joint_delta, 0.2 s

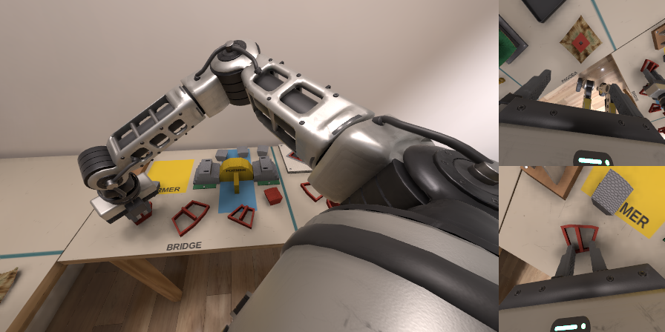R joints 102 16 -118 95 -98 60 79, 486 -39 28, 28 1 -96, 6 -100 0, 27. L joints 120 45 -107 83 110 -98 36, 486 267 243, 0 0 -100, 0 -100 0, 110. Torso joints 305. Base. Head -46 42. Camera 98 -61 425, 51 -54 -67, -73 -69 0

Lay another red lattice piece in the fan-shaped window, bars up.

R500499500499500501504478 B500500500
